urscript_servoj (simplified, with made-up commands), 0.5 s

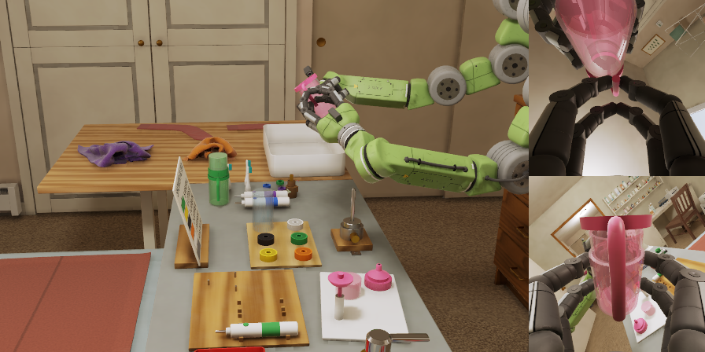R joints -2 -1 56 39 127 -104 75, 553 66 1163, 4 100 7, 78 2 -63, 53, tips 18 -34 146, 18 35 146, -18 35 146, -18 -34 146. L joints 19 -10 22 90 127 -77 -117, 566 131 1187, 62 -72 33, 74 39 -55, 3, tips 18 8 146, 18 -11 146, -18 -5 145, -18 5 145. Torso joints 810. Base. Camera 407 1533 1517, 18 -92 -35, -98 -19 0
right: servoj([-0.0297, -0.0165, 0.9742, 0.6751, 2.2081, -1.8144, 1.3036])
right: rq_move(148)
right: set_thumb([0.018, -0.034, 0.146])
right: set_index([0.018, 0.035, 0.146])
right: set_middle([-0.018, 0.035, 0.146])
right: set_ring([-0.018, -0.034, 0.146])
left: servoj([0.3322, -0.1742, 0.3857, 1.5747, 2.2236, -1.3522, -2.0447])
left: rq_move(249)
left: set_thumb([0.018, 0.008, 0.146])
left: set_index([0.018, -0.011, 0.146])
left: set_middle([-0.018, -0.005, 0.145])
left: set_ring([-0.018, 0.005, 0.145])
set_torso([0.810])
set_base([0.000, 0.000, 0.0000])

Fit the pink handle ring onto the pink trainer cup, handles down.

right: servoj([-0.0298, -0.0185, 0.9758, 0.6768, 2.2080, -1.8145, 1.3045])
right: rq_move(179)
right: set_thumb([0.018, -0.012, 0.140])
right: set_index([0.018, 0.002, 0.136])
right: set_middle([-0.018, 0.001, 0.136])
right: set_ring([-0.018, -0.001, 0.136])
left: servoj([0.3862, -0.0860, 0.4108, 1.5264, 2.2057, -1.5602, -1.8968])
left: rq_move(255)
left: set_thumb([0.018, -0.006, 0.140])
left: set_index([0.018, 0.011, 0.136])
left: set_middle([-0.018, 0.013, 0.136])
left: set_ring([-0.018, -0.013, 0.136])
set_base([0.000, 0.000, -0.0002])
